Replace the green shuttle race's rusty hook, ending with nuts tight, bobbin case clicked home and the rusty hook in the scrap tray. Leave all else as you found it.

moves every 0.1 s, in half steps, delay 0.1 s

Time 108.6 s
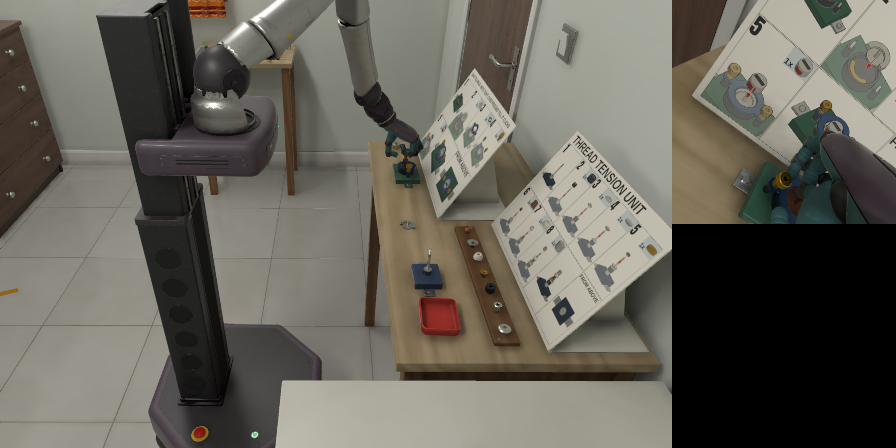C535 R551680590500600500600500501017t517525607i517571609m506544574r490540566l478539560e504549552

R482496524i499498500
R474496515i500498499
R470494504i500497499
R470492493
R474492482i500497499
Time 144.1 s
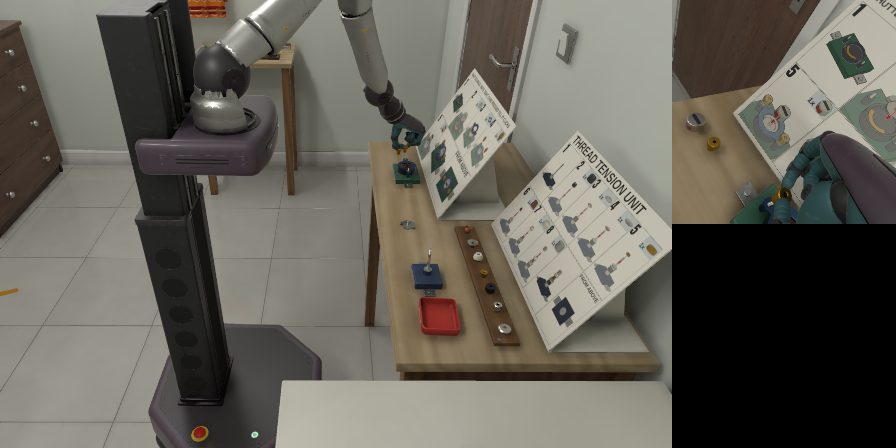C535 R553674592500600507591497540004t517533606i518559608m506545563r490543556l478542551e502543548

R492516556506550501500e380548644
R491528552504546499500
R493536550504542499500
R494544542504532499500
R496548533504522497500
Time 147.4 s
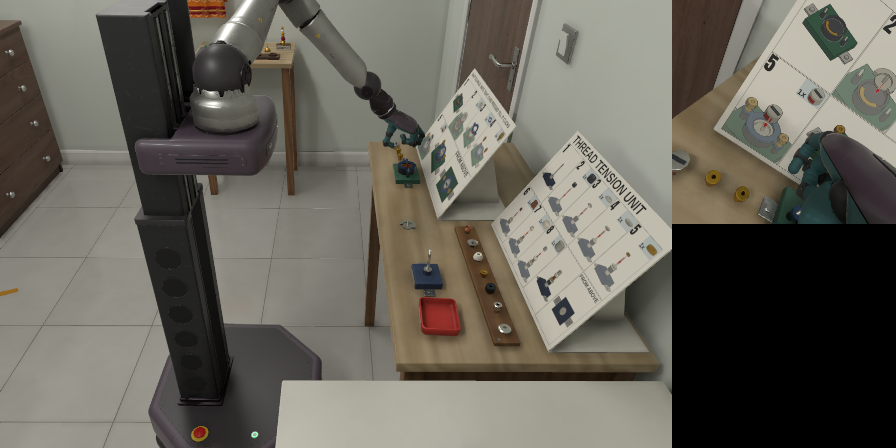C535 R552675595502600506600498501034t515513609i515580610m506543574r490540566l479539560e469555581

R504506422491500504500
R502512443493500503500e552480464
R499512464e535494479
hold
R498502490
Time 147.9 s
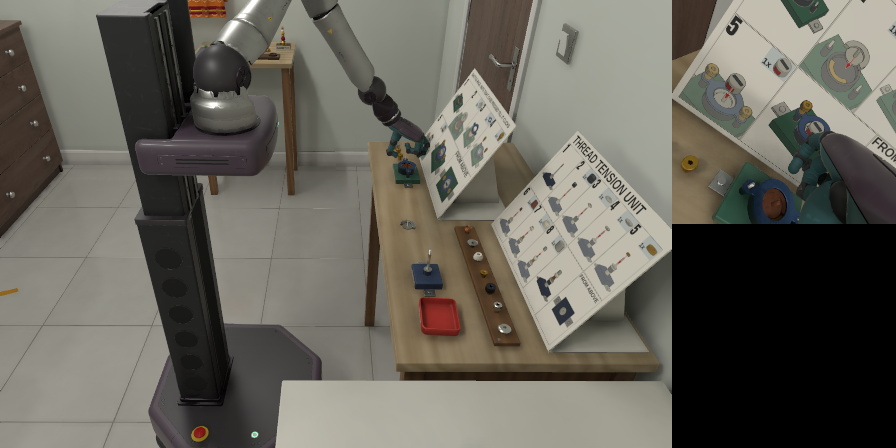C535 R553677582500600500600500501034t515513609i515580610m506543574r490540566l479539560e479550574

hold
hold
hold
R500508498
R499518496
R501524496
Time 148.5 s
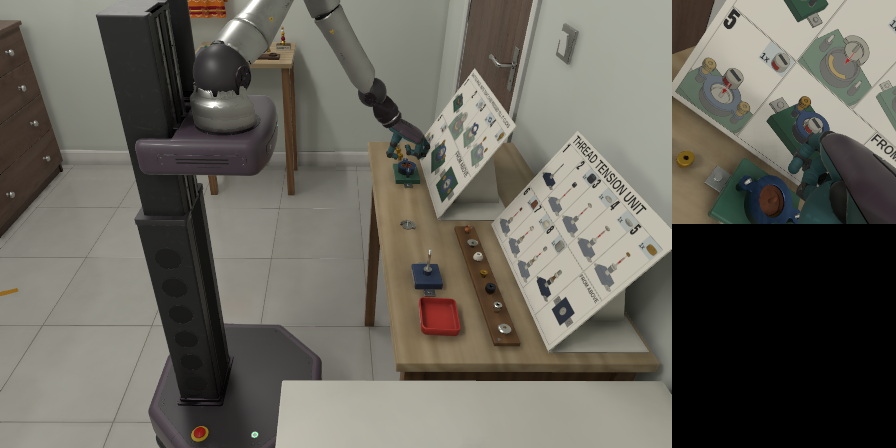C535 R553678581500600500600500501034t515513609i515580610m506543574r490540566l479539560e481551574

R499526496
R498524498
R497520496
hold
hold
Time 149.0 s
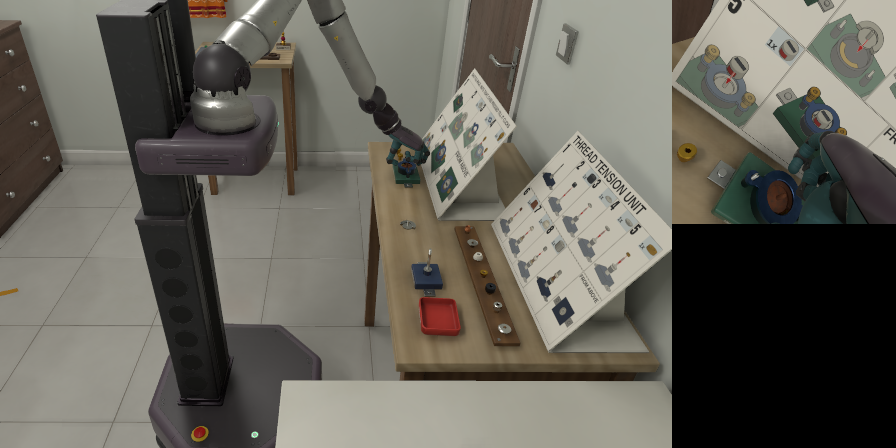C535 R554683581500600500600500501034t515513609i515580610m506543574r490540566l479539560e485553573

R500500498
Rt501505497i501495497
hold
Rt501505498
Rt500500501i500501500
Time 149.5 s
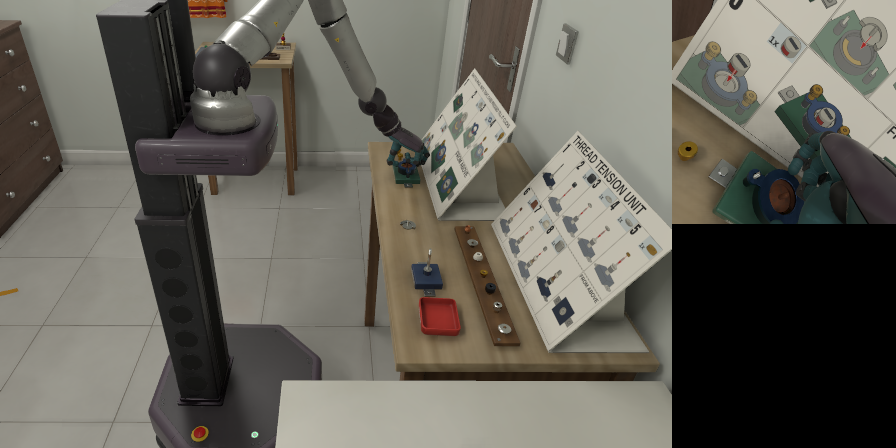C535 R554683581500600500600500501029t516516607i516577608m506543574r490540566l479539560e485554573

Rt500502500i500498500m500500499r500500498l500500499
Rt500503500i500497500m500500497r500500497l500500497
Rt500504499i500497499
Rm500500497r500500497
Rm500500497l500501498
Rt501506498i501494498m500500497r500501498
Rt501507498m500500497r500501498l501501498
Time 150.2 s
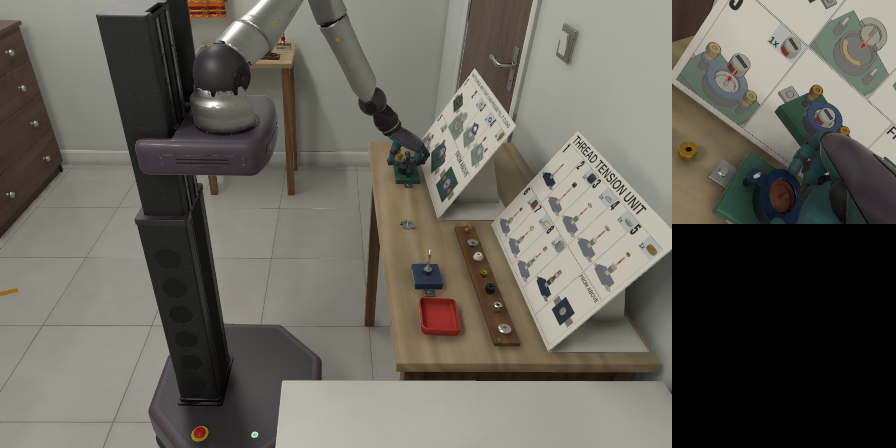C535 R554683581500600500600500501029t516517607i516577608m506544569r490540562l479540556e485554573

hold
Rt500508498i501492498m500500497r500500497l500501498
R500496498
R500492498
R498488498i501491498m500501498r499501498l500501498
R498484498
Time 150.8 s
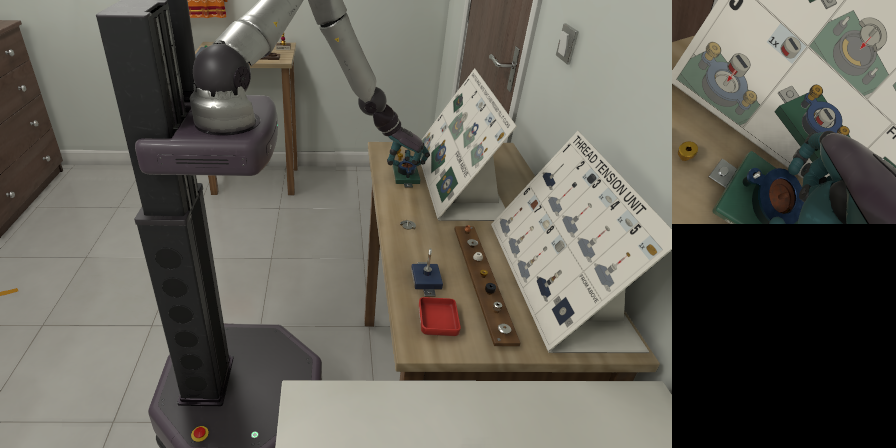C535 R554683581500600500600500501029t516517608i516577608m506544565r490540559l478541553e485553573

R498482498
R500482498m500501499r500501499l500500499
R497482496
R497480496
R497478496m500500499r500501499
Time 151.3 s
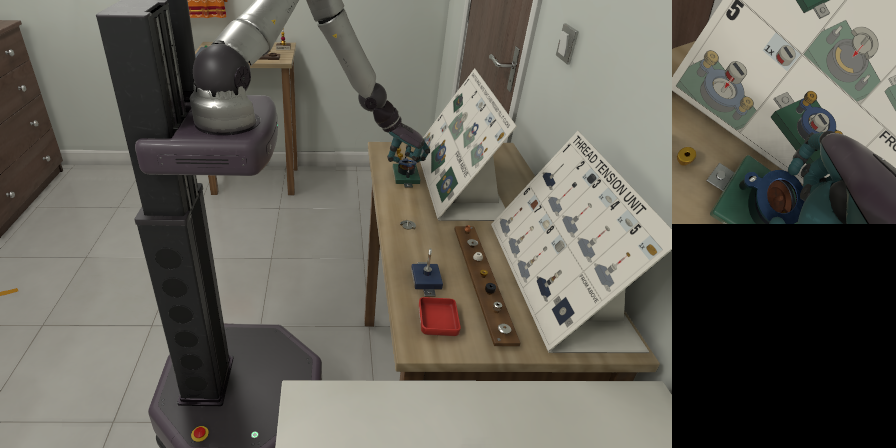C535 R554680581500600500600500501029t516517608i516577608m506545563r490542557l478542551e482551573

R499474496
R499476496
hold
hold
hold
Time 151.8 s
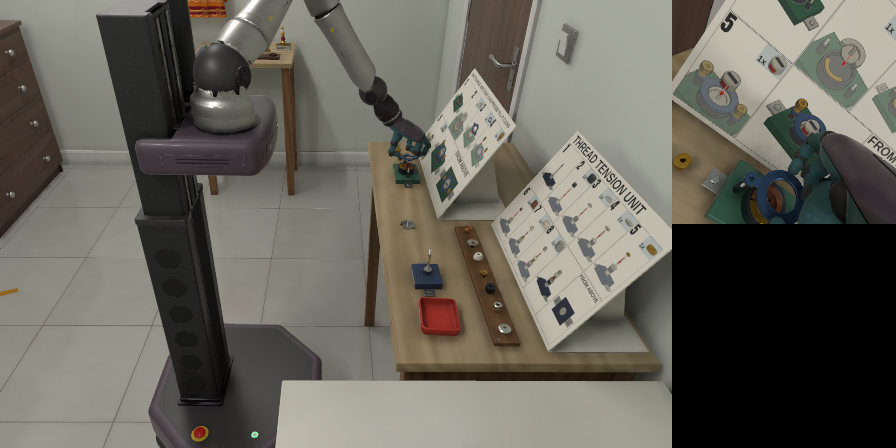C535 R554676581500600500600500501029t516517608i516577608m506545562r490543556l478542551e479549574

hold
R495494485502502500500
R493490471504502499500
R490488449508500499500
R489488431512500500500
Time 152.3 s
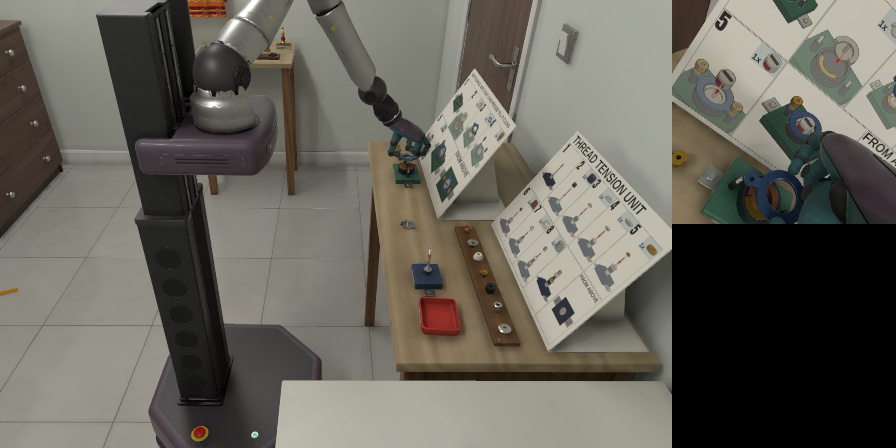C535 R553675577500600501600500500029t516517608i516577608m506545562r490543556l478542551e485545567

R487490411516500499500
R484494395518500499500
R480506384522498500500
R480520382522498500500
R481540398520498500500
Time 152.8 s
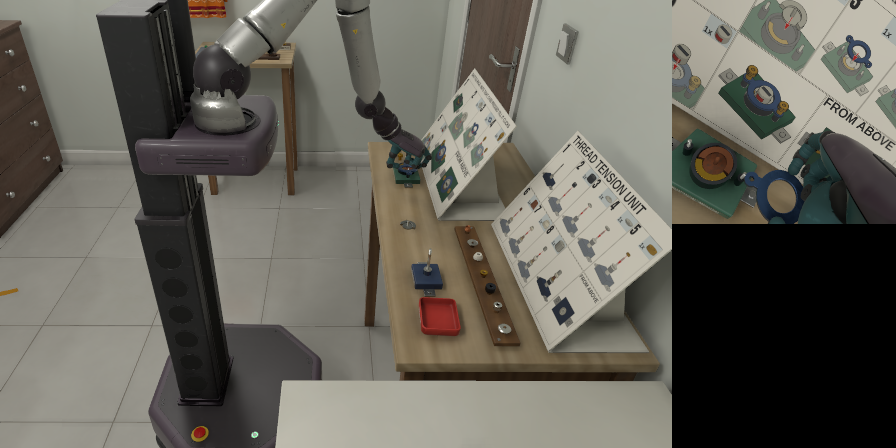C535 R550676557501599513600499500029t516517608i516577608m506545562r490543556l478542551e507539535

R483556422516500499500
R488564449512500500500
R493560471
R497548484
R497536493
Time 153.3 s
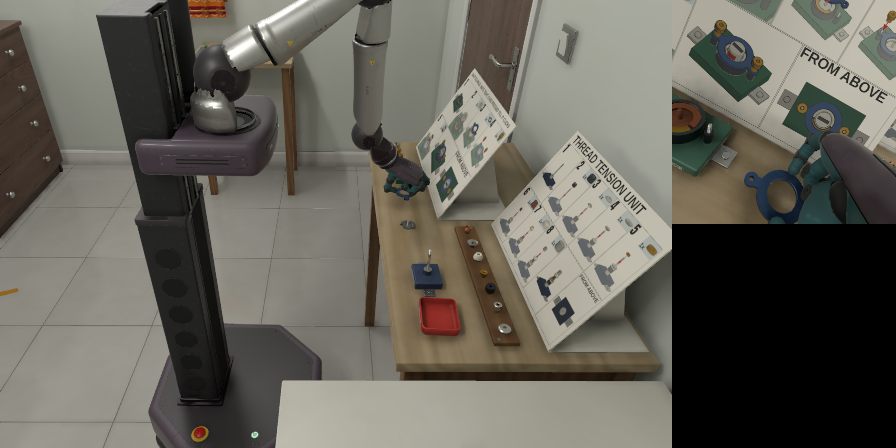C535 R548687546501598520600499501029t516517608i516577608m506545562r490543556l478542551e519550520

R497524496
R498518498t499506498i501493498
Rt500502499i501498499
Rt500499500i500501500
Rt499496502i499503502
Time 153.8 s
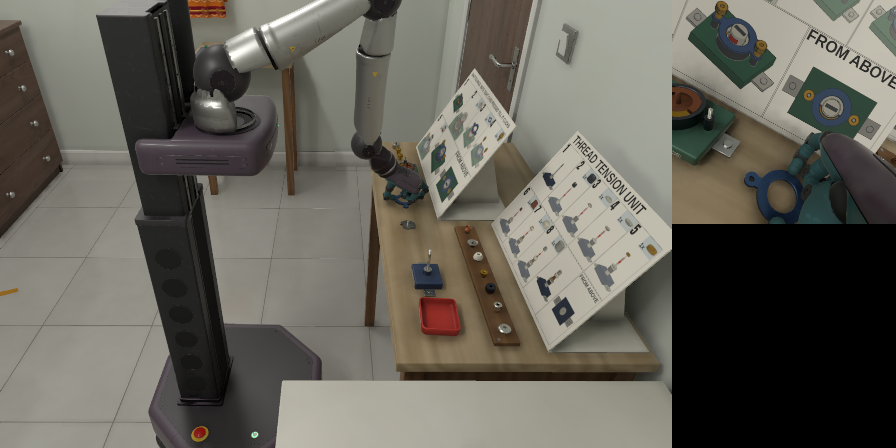C535 R548691546501598521600499501029t516517607i516577608m506545562r490543556l478542551e520554520

Rt499496503i499504503
Ri499503502m500499503r500499502l500499502
Rt500499501i500501501m500498507r500499504l501497503
Rm500499506
Rt500498500r500500503l501499502
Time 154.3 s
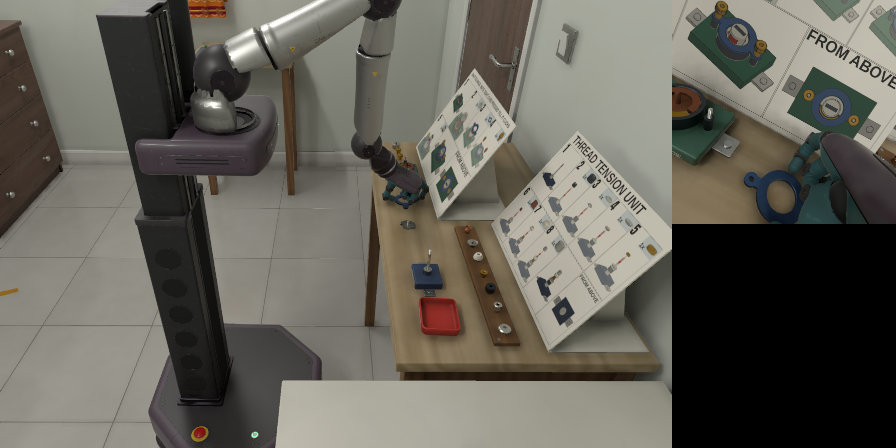C535 R548691546501598521600499501033t515514610i515581611m506543568r490542559l479539554e520554520

Rr500500502
hold
Rr500499501l500500501
hold
R498494498t499499501
R498484498l500501501
R498470500t502512497i502488497m500500505r500499504l500500504
R500454502
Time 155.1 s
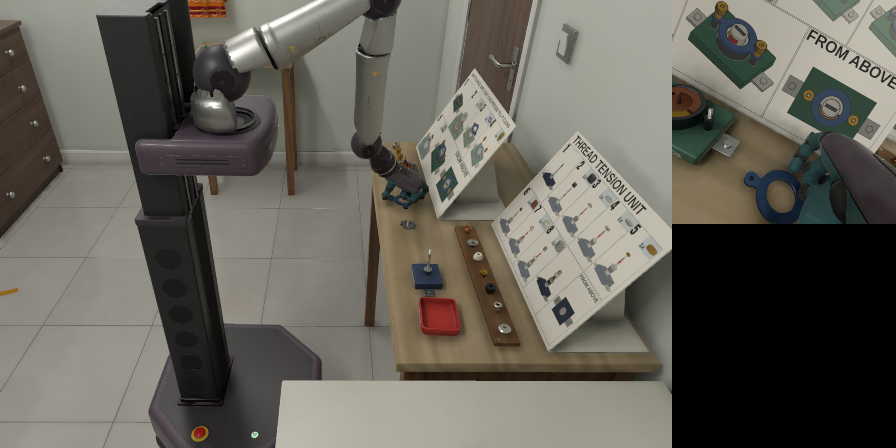C535 R548690546501598521600499501035t515512610i515581611m506544569r490541562l478539556e520554520

R503442514498500500500r500500504
R504432534494500499500t501507499i501494499l501500501
R507434562490500500500t500506500i500495500m500500501
R513444593484500499500t500505500i500495500
R517462613480500500500i500499500
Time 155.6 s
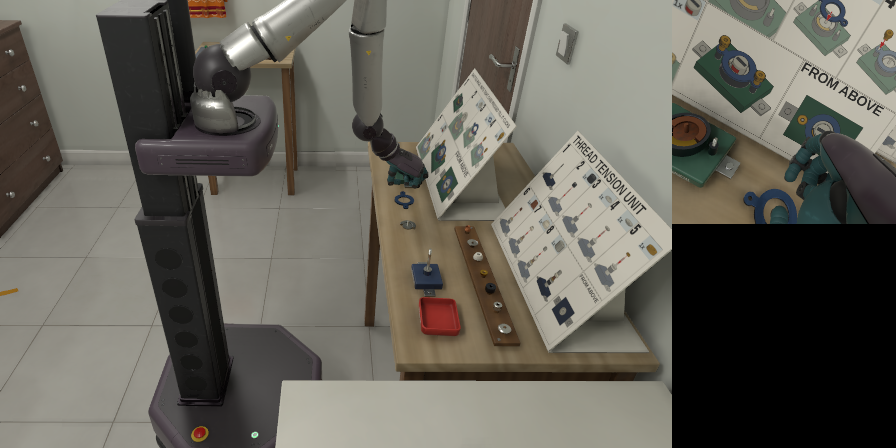C535 R549678552501599517600499500012t517528607i518566608m506544574r490540566l479539559e510541531

R515480623480500500500t500498499i501497499m500500499r500500499l500500499
R514492617482500499500t500500499i500497500m499500500r499500500l500500501
R511500604484500501500t500501500i500499500r499500500l500500501
R509504582488500500500t500502499i500498499m500500499r500500499l500500499
R507506560492500500500t500502500i500499500m500500501r501500500l500500499
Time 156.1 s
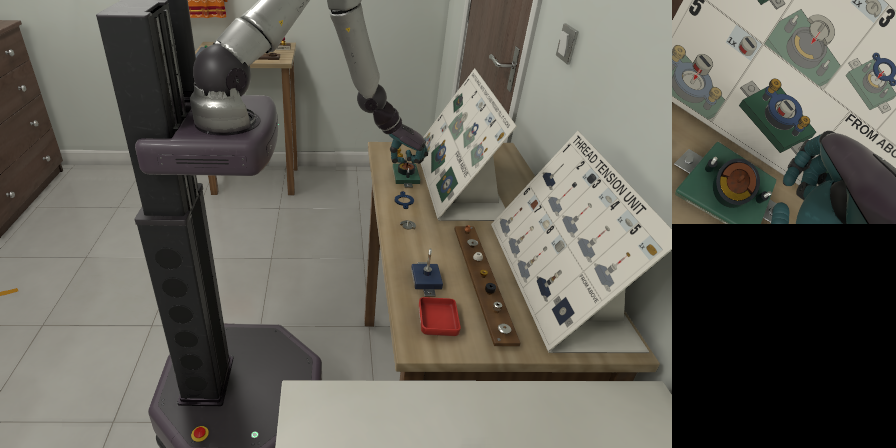C535 R553676574500600503600500500008t517530606i518563608m506544574r489540566l479539560e490544563

R503506538t500501499i500497499m501500500
R502504520498500498500t501504499i501495499m500500498r500500498l500500498
Rt500501500i500499500m500501500r499500500l500500501
Rt500500501i500502501m500500501
Rr500500502
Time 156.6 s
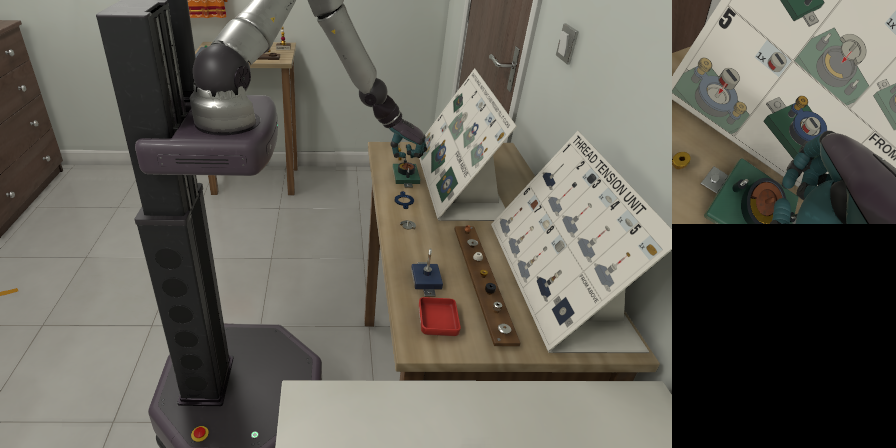C535 R554677581500600500600500500004t518533605i518560607m506544573r490540565l478539559e482549572

hold
hold
R497498496
R497504496
R497514496
R499522496
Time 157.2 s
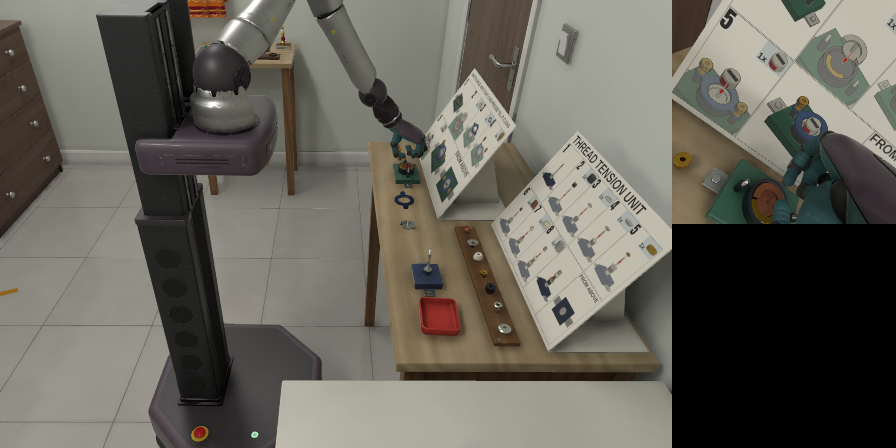C535 R554678581500600500600500500006t517532606i518562608m506543574r490540566l478539560e483549572

R497526496
R498526498
R498522498
R498516498
hold
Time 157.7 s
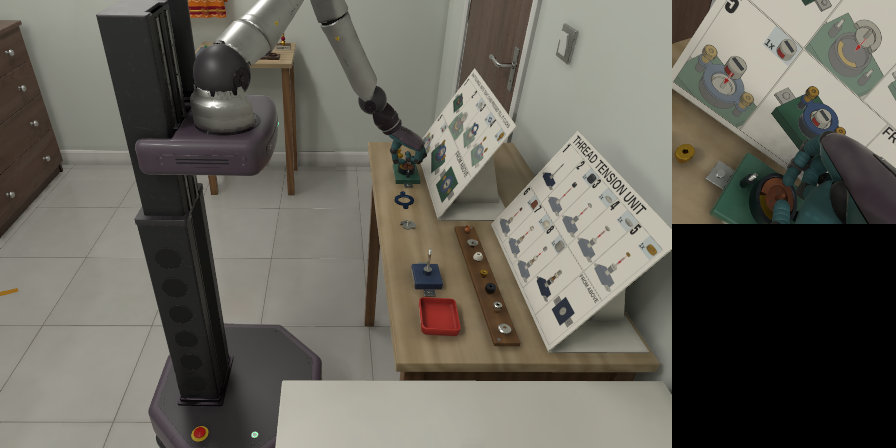C535 R554683581500600500600500500006t517532606i518562608m506543574r490540566l478539560e487553571

hold
hold
Rt500505500i500495500
hold
Ri500495500
Ri501495500
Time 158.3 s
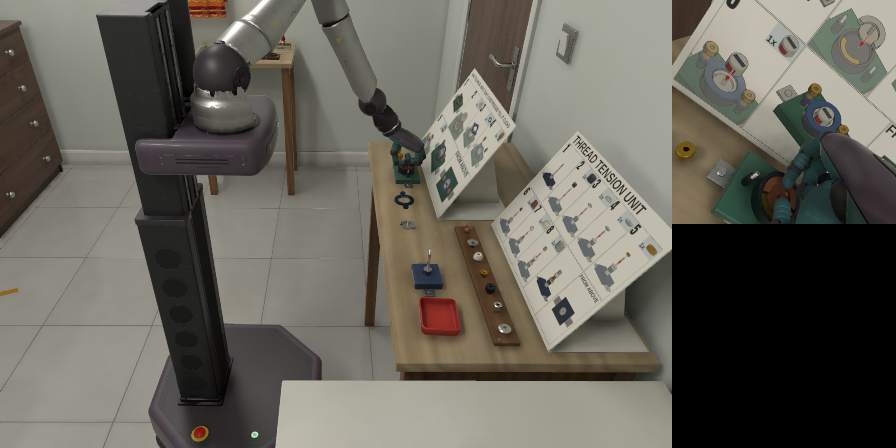C535 R554683581500600500600500500000t517536606i518558608m506543574r490540566l478539560e487553571

Ri501495500
Rt500496500i501495500
Rt500498499i500499499
Rt500502498i500498498m500500498r500500498l501500498
Rt500502499m500500497r500500497
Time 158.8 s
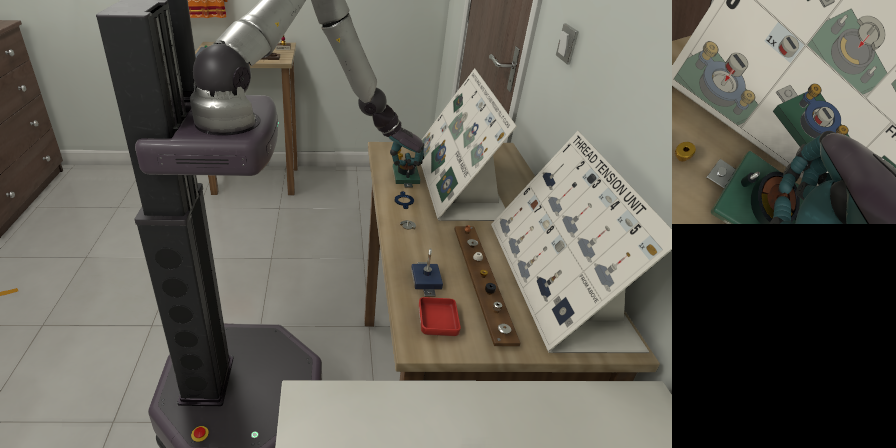C535 R554683581500600500600500500000t517534606i519553608m506543574r490540566l478539560e487553571

Rt500502499l501500497
Rm500500497r500500497
Rm500500497l500500498
Ri500498499r500501498l500501498
Rm500500498r500501498
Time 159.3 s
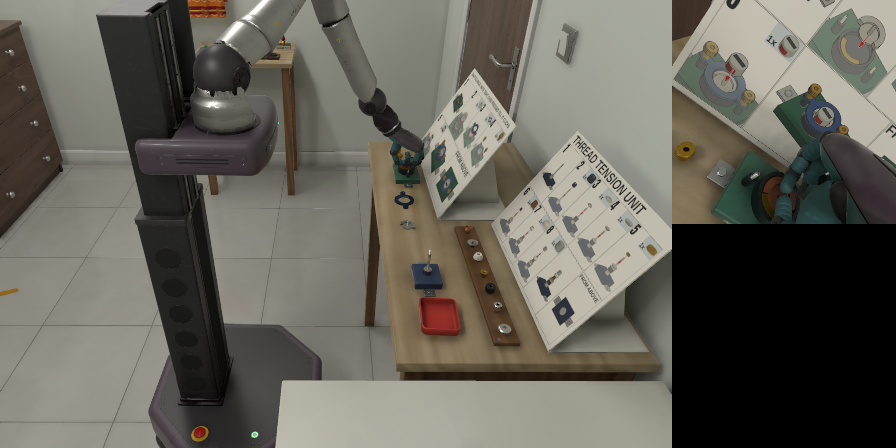C535 R554683581500600500600500500000t517536605i519553607m507544570r490540562l479539556e487553571

hold
R498494498t500502500
R498490498m500500499
R498486498t501502500r500501499l500500499
R497482496t501502499
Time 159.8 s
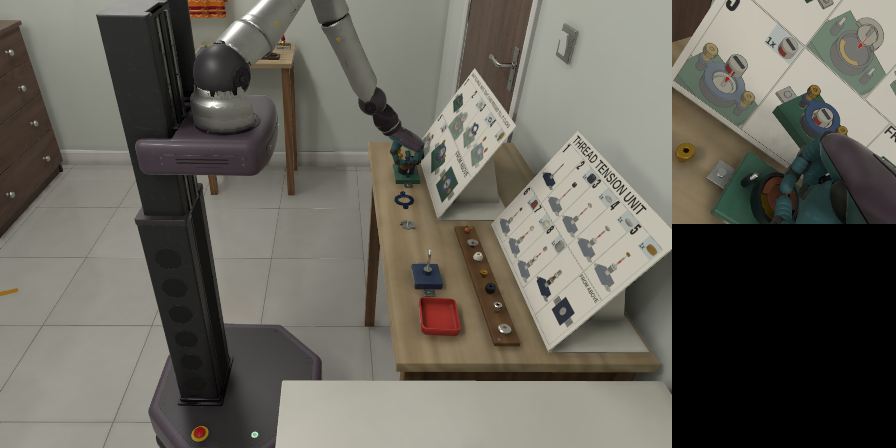C535 R554682581500600500600500500000t517536606i519553607m507544568r490541561l479540555e486552571

R497476496i501497499
R497468496m500500499
R498466498t500502499
R498468498t500503499r500500499
hold
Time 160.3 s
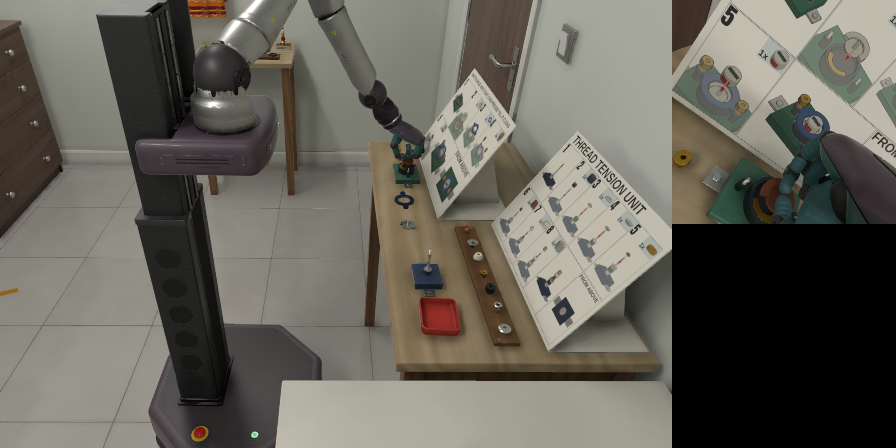C535 R554677581500600500600500500000t518536606i520552608m507544567r490542560l479540554e482549572

R500488498l500501499
Ri500497498m500501499
hold
Rr499500499
Rt501503499
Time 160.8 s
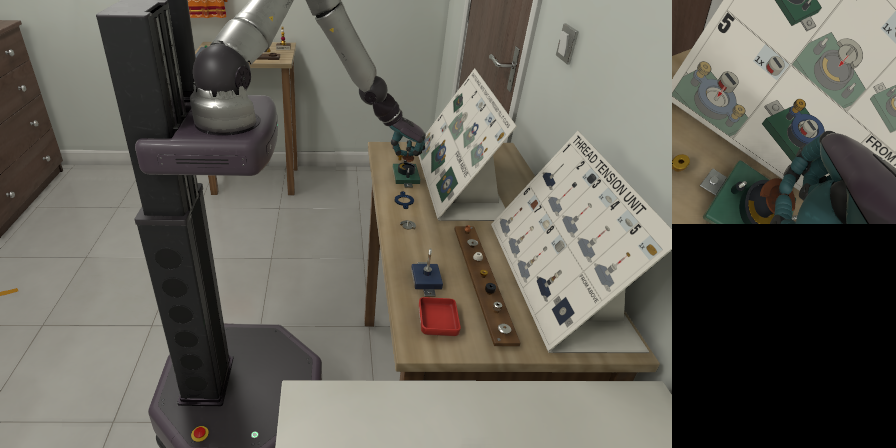C535 R554676581500600500600500500000t517537606i519552608m507545566r490542559l478541553e481548572

R496490491502500498500m500500499
R493476483502500491500
R490456469507502484500r500501499l501500499
R485438454510504478500t500504499
R484426434513508471500
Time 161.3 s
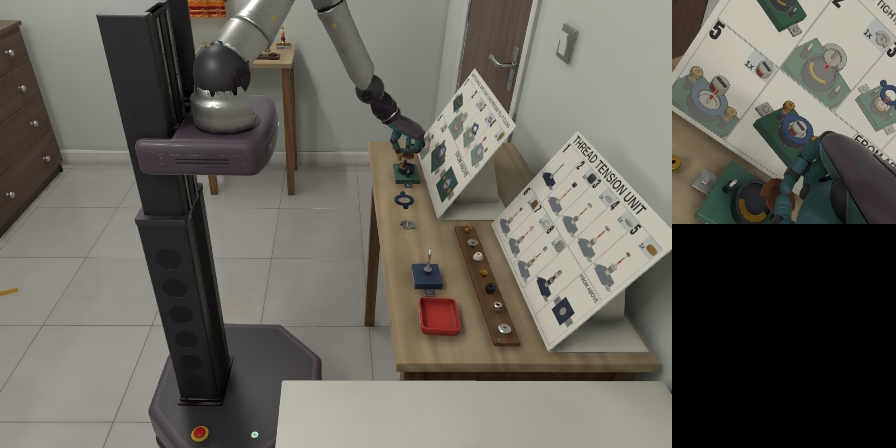C535 R553670577507600503600493499000t518537606i519552608m507545565r490542558l479541552e485541563

R481422412516510466500
R482426392515514463500
R483436375513514461500
R485450364509516464500
R488464358508518464500
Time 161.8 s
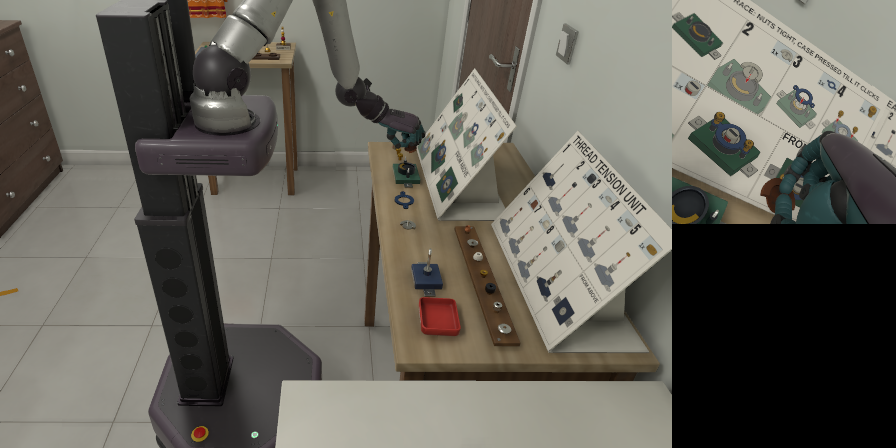C535 R551656556532594509594469489000t517537606i519553608m507545565r490543558l479541552e489531549

R489476354504520467500
R491486351502520469500
R492492349501520471500
R494496350501520471500
R494500350500520476500
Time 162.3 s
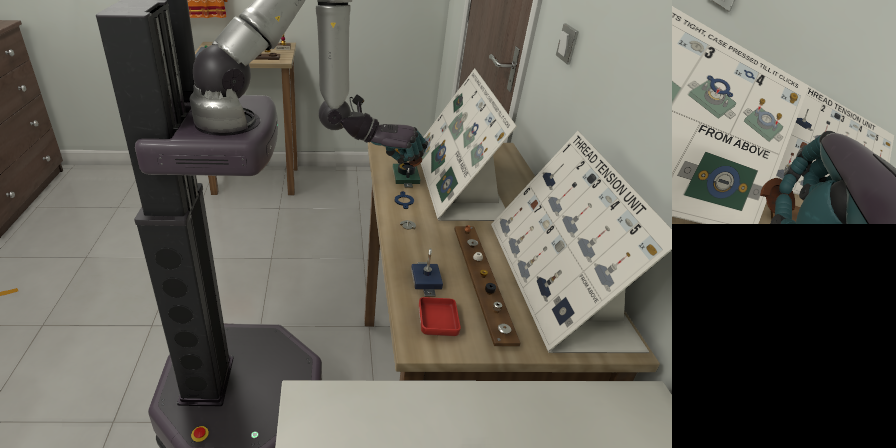C535 R551652526553585505583450476000t517537606i519553608m507545565r490543558l479541552e501538544

R494500350499520482500
R496500350499520492500
R496498350498520502500
R496498350500522510500e526496430
R496498350499522518500e511478429
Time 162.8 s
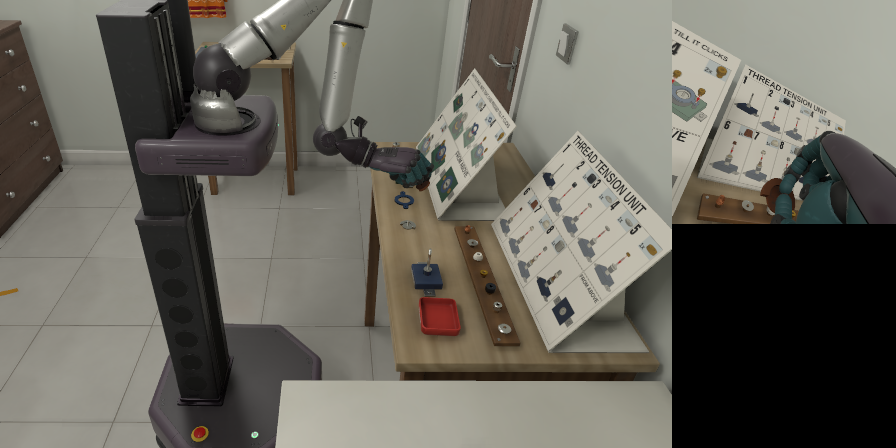C535 R550652499558582498576445466000t517537606i519553608m507545565r490543558l479541552e511545535

R499498352498522523500
R501500351499520527500
R501508351500520531500
R503518351502520532500
R503532355504520534500
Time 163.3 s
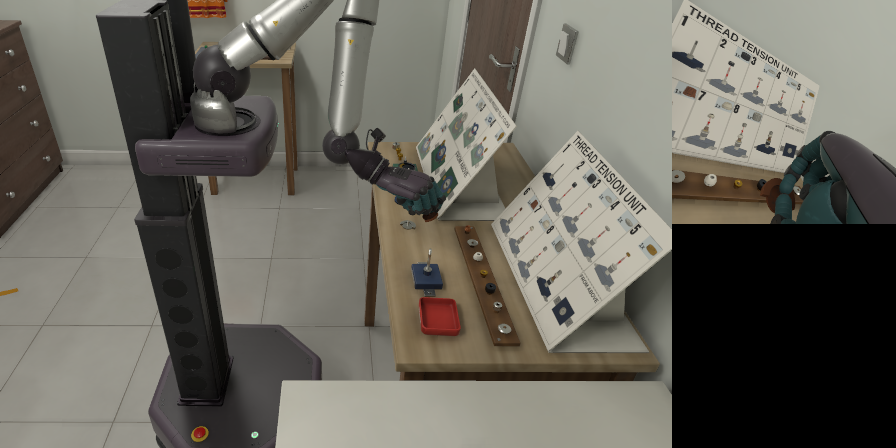C535 R550654466540591490579460454000t517537606i519553608m507545565r490543558l479541552e512539516

R506544360507520535500e514512420
R508560368507518537500e519526419
R510576380509516537500e524540412
R510586399511512535500e524548410
R511590419512510530500e522554412
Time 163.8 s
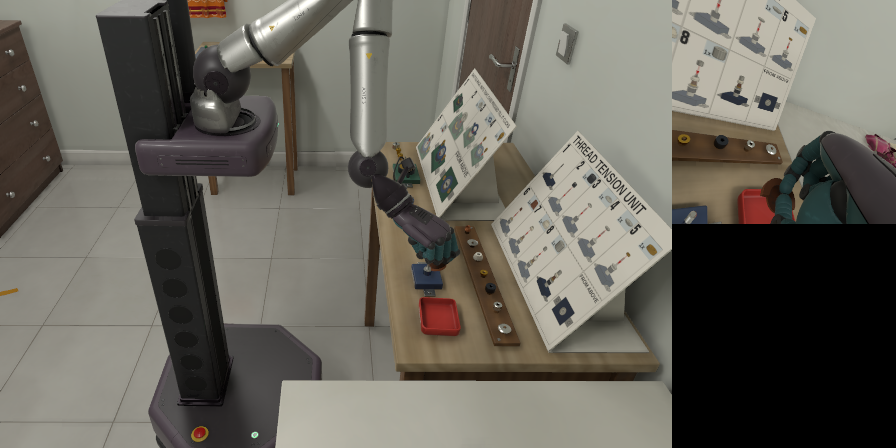C535 R551668440515599493580484443000t517537606i519553608m507545565r490543558l479541552e516544498

R509582439511508526500e516548422
R509570460510506521500e510542435
R506548477507504513500e506530454
R502528487503502507500e503518475
Re502508489
